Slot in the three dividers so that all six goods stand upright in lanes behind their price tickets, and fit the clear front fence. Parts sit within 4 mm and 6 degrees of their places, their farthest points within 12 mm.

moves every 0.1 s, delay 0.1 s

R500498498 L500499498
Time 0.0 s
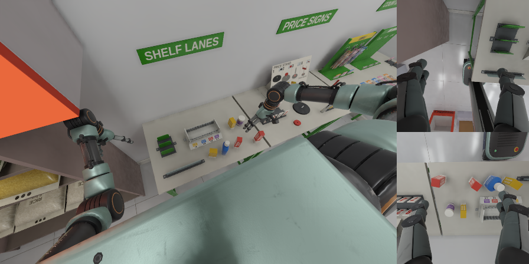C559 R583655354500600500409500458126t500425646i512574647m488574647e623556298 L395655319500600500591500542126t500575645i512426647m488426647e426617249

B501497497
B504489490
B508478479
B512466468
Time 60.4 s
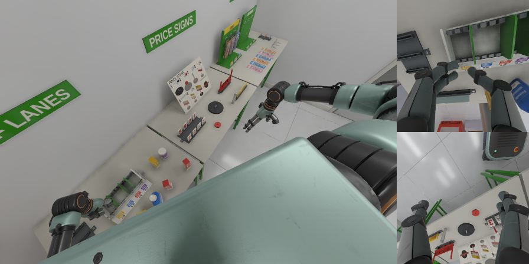C559 R584655354500600500409500458126t500425646i512574647m488574647e623556298 L382694249493600497580507559018t500518645i512483647m488483646e413615179

L508499471500520500500
L509500470500520500500
L509501471500519500500
L509501470500520500500
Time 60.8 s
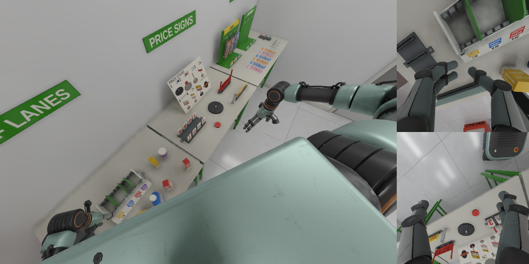C559 R584655354500600500409500458126t500425646i512574647m488574647e623556298 L386694237492600498594508534018t500518645i512483647m488483646e411607166

L508501470500520500500
L508502470500520500500
L508503470500519500500
L508504470500519501500
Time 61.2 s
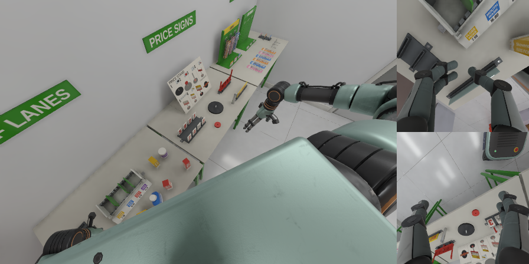C559 R584655354500600500409500458126t500425646i512574647m488574647e623556299 L389695224492600501600508505018t500518645i512483647m488483646e408596157

L508504470500520501500
L508504470500521500500
L508505470500520500500
L508507469500520500500
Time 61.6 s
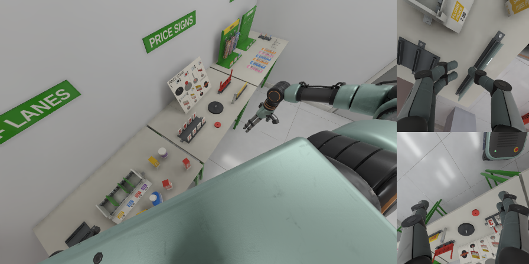C559 R584655354500600500409500458126t500425646i512574647m488574647e623556299 L392697212491600503597509476018t500518645i512483647m488483646e406586151

L508508470500520500500
L508511470499520501500
L507513472499518501500
L506516479500514500500
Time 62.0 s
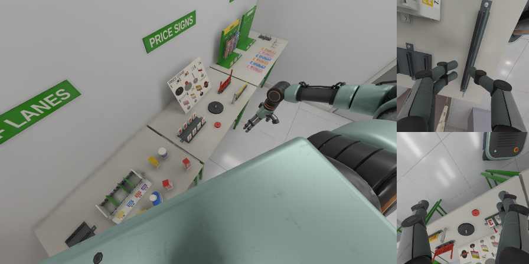C559 R584655354500600500409500458126t500425646i512574647m488574647e623556299 L396702200492600505586510449018t500518645i512483647m488483646e409582147

L504516487500509500500
L502510494
hold
L499500500
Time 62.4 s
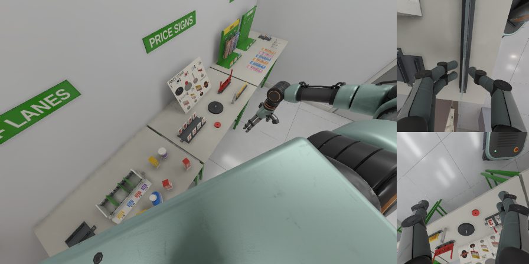C559 R584655354500600500409500458126t500425646i512574647m488574647e623556299 L397706197492600505581510443018t500518645i512483647m488483646e413585147

hold
hold
hold
L500506500
L500513501t500496500i500504500m500503500
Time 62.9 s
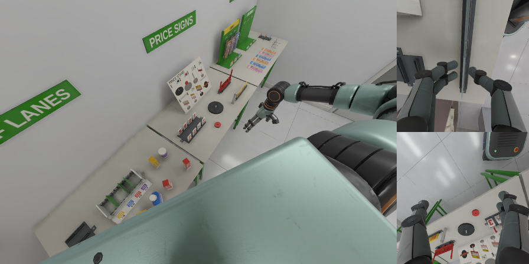C559 R584655354500600500409500458126t500425646i512574647m488574647e623556299 L396706197492600505581510443018t500518645i512483647m488483646e414586147

L500519500t500495500i500505500m500504500
L500520500t500495500i500505500m500504500
L500519500t500495500i500505500m500504500
L500514500t500495500i500505500m500504500
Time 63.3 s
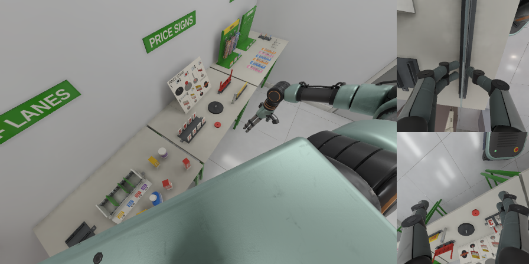C559 R584655354500600500409500458126t500425646i512574647m488574647e623556299 L396714197492600505582510443010t500514645i512487647m488486646e421594149

L500508499t500495500i500505500m500504500
Lt500495500i500506500m500504500
Lt500499500i500506500m500505500
L499498500i500501499m500505500
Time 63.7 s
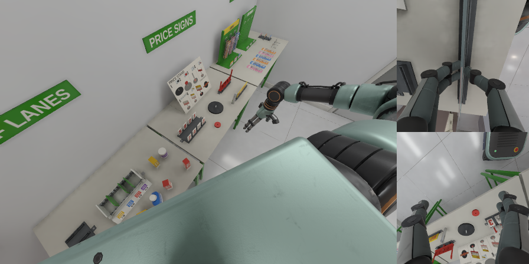C559 R584655354500600500409500458126t500425646i512574647m488574647e623556299 L397717197492600505582510443001t500509646i512491648m488490647e422596150

L499490500t500494497i500505497m500503498
L499481502t500483491i500512494m500509495
L498474512501501500500t500474485i500519490m500515491
L497470526501501501500t500474485i500520490m500518491
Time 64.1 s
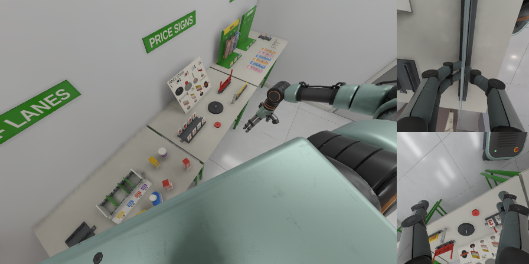C559 R584655354500600500409500458126t500425646i512574647m488574647e623556299 L396712198492600505581510443000t500508645i512493647m488492646e418591148

L497472540501500502500
L497477549501499502500m500518491
L498482553501500502500
L499485556i500521490
